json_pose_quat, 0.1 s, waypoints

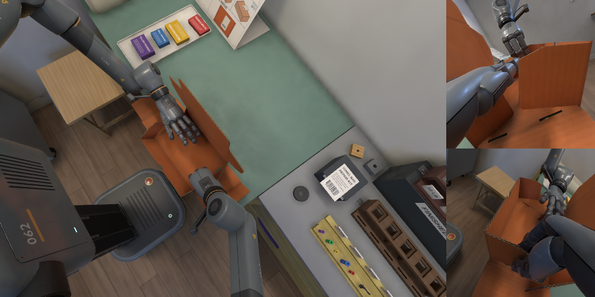R 380 -118 839, 0 0 -100, 6 100 0, 0, tips 17 38 123, 24 52 125, 6 52 125, -13 47 121. L 413 99 789, -12 -49 -87, -16 87 -47, 28, tips 58 -103 74, 33 -143 96, 6 -153 101, -22 -144 97. Base. Camera 377 -180 1595, 18 16 -97, 82 -56 6
{"right": {"position": [0.380, -0.118, 0.839], "rotation": [0.002, -0.030, -1.000, 0.002], "gripper": 0.000, "thumb": [0.017, 0.038, 0.123], "index": [0.024, 0.052, 0.125], "middle": [0.006, 0.052, 0.125], "ring": [-0.013, 0.047, 0.121]}, "left": {"position": [0.413, 0.099, 0.789], "rotation": [0.077, 0.064, -0.964, 0.247], "gripper": 0.028, "thumb": [0.058, -0.103, 0.074], "index": [0.033, -0.143, 0.096], "middle": [0.006, -0.153, 0.101], "ring": [-0.022, -0.144, 0.097]}, "base": [0.000, 0.000, 0.000]}

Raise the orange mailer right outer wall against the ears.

{"right": {"position": [0.380, -0.117, 0.839], "rotation": [0.002, -0.030, -1.000, 0.003], "thumb": [0.020, 0.059, 0.114], "index": [0.023, 0.038, 0.119], "middle": [0.006, 0.045, 0.121], "ring": [-0.012, 0.048, 0.121]}, "left": {"position": [0.404, 0.105, 0.792], "rotation": [0.123, 0.079, -0.958, 0.246], "gripper": 0.027, "thumb": [0.057, -0.103, 0.074], "index": [0.033, -0.142, 0.096], "ring": [-0.021, -0.143, 0.098]}}
